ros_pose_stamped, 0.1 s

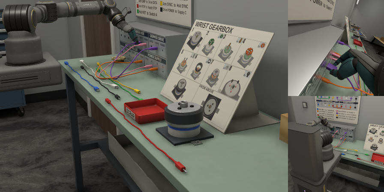R 579 195 931, 46 -5 -88, -8 -100 2, 4, tips 11 28 103, 13 51 105, 6 38 53. Base. Camera -57 -1496 1224, 35 89 -30, 93 -38 -4
pose: {position: {x: 0.5787, y: 0.1951, z: 0.9306}, orientation: {x: 0.970, y: -0.037, z: 0.240, w: 0.018}}
gripper: {position: 0.0036}
thumb: {thumb_x: 0.0112, thumb_y: 0.0281, thumb_z: 0.1034}
index: {index_x: 0.0129, index_y: 0.0510, index_z: 0.1052}
middle: {middle_x: 0.0058, middle_y: 0.0377, middle_z: 0.0527}
base: {forward: 0.0000, left: 0.0000, turn_left: 0.000}

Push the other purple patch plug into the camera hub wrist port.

pose: {position: {x: 0.5896, y: 0.1966, z: 0.9298}, orientation: {x: 0.970, y: -0.035, z: 0.242, w: 0.016}}
gripper: {position: 0.0000}
thumb: {thumb_x: 0.0184, thumb_y: 0.0561, thumb_z: 0.0901}
index: {index_x: 0.0196, index_y: 0.0217, index_z: 0.0898}
middle: {middle_x: 0.0058, middle_y: 0.0378, middle_z: 0.0527}
